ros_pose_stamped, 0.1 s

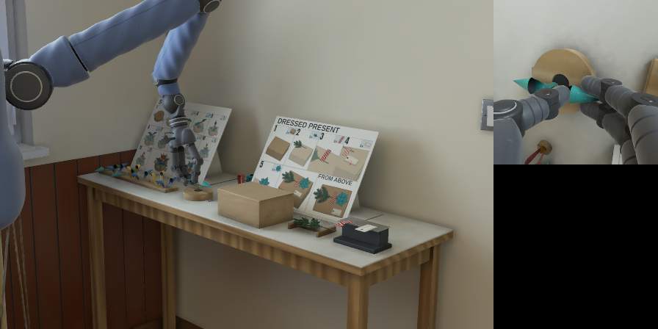R 320 -726 60, -29 -18 -94, 78 53 -34, 11, tips 0 -18 176, 15 15 178, -15 16 178. Base. Camera -2056 -442 645, 96 -19 -22, -19 -98 1
pose: {position: {x: 0.3201, y: -0.7257, z: 0.0601}, orientation: {x: -0.462, y: -0.870, z: 0.148, w: 0.090}}
gripper: {position: 0.0107}
thumb: {thumb_x: 0.0000, thumb_y: -0.0176, thumb_z: 0.1760}
index: {index_x: 0.0152, index_y: 0.0151, index_z: 0.1779}
middle: {middle_x: -0.0152, middle_y: 0.0161, middle_z: 0.1775}
base: {forward: 0.0000, left: 0.0000, turn_left: 0.000}

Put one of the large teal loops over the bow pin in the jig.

pose: {position: {x: 0.3203, y: -0.7257, z: 0.0544}, orientation: {x: -0.462, y: -0.870, z: 0.148, w: 0.089}}
gripper: {position: 0.0094}
thumb: {thumb_x: 0.0000, thumb_y: -0.0166, thumb_z: 0.1765}
index: {index_x: 0.0152, index_y: 0.0151, index_z: 0.1776}
middle: {middle_x: -0.0152, middle_y: 0.0159, middle_z: 0.1774}
